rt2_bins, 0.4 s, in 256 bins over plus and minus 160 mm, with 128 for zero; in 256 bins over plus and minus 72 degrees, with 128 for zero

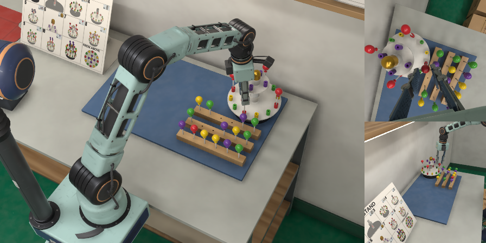R 567 -185 169, 9 -5 -100, -83 -56 -4, 33. Base. Camera -441 -613 1421, 51 35 -78, 50 -87 -6

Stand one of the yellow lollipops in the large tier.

0 118 178 148 120 126 111 183 128 128 128
